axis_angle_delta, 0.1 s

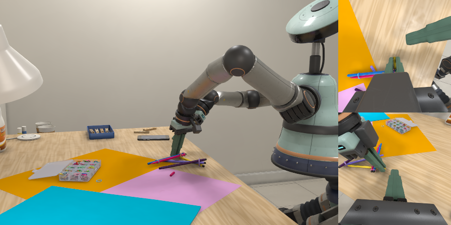R 483 247 59, 28 73 -62, 93 -37 -1, 0. L 456 304 16, 32 -14 -94, -38 -92 0, 7. Camera -229 1531 417, 49 -85 -17, -87 -50 0

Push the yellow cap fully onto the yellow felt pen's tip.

left position: 0.2 0.0 0.0; gripper: 0.4
